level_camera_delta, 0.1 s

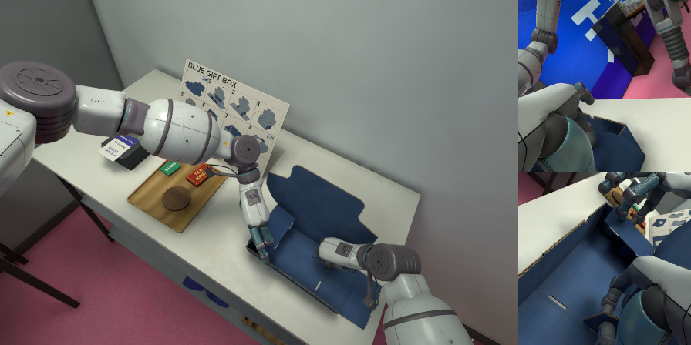R 271 851 310, 17 98 14, -81 6 58, 0, tips 24 45 133, 31 64 136, 8 56 77. L 49 801 377, 20 97 -13, -31 19 93, 76, tips 10 -26 152, 30 -160 130, 6 -87 147. Camera 883, 5 80 60, 100 -7 0

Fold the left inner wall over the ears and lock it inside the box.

R499505500499500500500t501512494i499490492m500500501 L499536499509495515502t502498500i500500500m500494508
